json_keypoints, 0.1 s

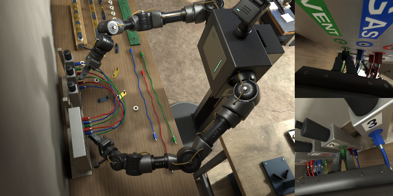R 781 -34 1060, 60 45 -67, 9 -86 -50, 16. L 750 267 962, 59 -75 -29, 4 -34 94, 14. Base. Camera 662 699 2125, -16 -47 -87, -98 15 10
{"right": {"points": [709.1, -87.8, 1140.2, 779.0, -18.8, 1069.0, 782.2, -49.7, 1051.2]}, "left": {"points": [678.3, 356.6, 997.4, 750.2, 260.9, 978.2, 748.9, 272.5, 946.1]}, "base": [0.0, 0.0, 0.000]}

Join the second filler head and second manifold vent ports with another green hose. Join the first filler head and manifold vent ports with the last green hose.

{"right": {"points": [714.5, -86.7, 1138.2, 786.3, -24.9, 1063.8, 788.0, -42.2, 1053.8]}, "left": {"points": [684.4, 357.0, 996.7, 756.7, 264.2, 971.2, 756.0, 270.9, 952.4]}, "base": [-0.2, 0.0, 0.000]}
